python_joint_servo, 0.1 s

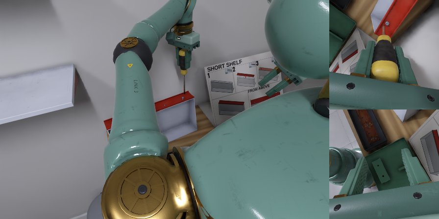R joints 83 80 -79 120 -82 70 -66, 394 -248 1141, 14 65 -75, 98 -20 1, 54. L joints 105 -1 -87 47 -126 124 126, 557 13 1210, 0 -1 -100, 86 51 -1, 29. Torso joints 420. Base. Camera -80 229 1568, 74 -15 -66, -25 -97 -7
right.servo_j([1.448, 1.399, -1.381, 2.091, -1.431, 1.223, -1.155])
right.gripper.move(0.054)
left.servo_j([1.840, -0.012, -1.521, 0.821, -2.191, 2.158, 2.200])
left.gripper.move(0.029)
torso.move(0.420)
base.move(0.000, 0.000, 0.000)

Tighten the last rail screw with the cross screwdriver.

left.servo_j([1.837, -0.015, -1.522, 0.811, -2.196, 2.162, 2.234])
left.gripper.move(0.000)
